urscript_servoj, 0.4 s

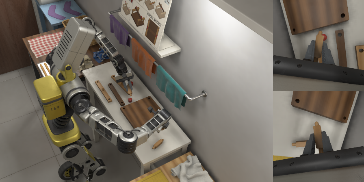R joints 112 76 -124 102 -68 61 -103, 429 -334 101, 14 38 -92, 84 44 31, 19. L joints 113 25 -128 109 -80 34 -43, 432 25 97, 15 -38 -91, -86 41 -32, 19. Torso joints 433. Base. Camera -246 -1232 1485, 36 61 -70, 87 -49 1
servoj([1.9512, 1.3294, -2.1628, 1.7799, -1.1953, 1.0625, -1.8012]) # right
rq_move(211) # right
servoj([1.9775, 0.4423, -2.2345, 1.9019, -1.3953, 0.5930, -0.7538]) # left
rq_move(211) # left
set_torso([0.433])
set_base([0.000, 0.000, 0.0000])

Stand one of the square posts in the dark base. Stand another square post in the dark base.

servoj([1.9287, 1.3428, -2.1041, 1.9501, -1.4669, 1.0243, -1.7496]) # right
rq_move(255) # right
servoj([2.0171, 0.3244, -2.2156, 1.9197, -1.5724, 0.6958, -0.7056]) # left
rq_move(254) # left
set_base([0.000, 0.000, -0.0001])
